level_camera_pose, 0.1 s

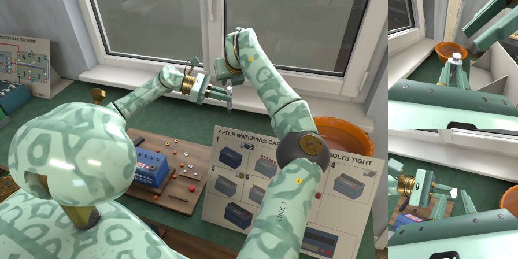R 80 450 737, -6 79 61, 99 -1 11, 36. L 72 524 761, 94 25 -22, -22 0 -97, 15. Base. Camera 772, -5 66 75, 100 8 0
R520612434494579561599499511036 L518631440594525478478500403015 B500500500

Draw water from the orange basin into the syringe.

L518631440594525478478500403000 B513484469
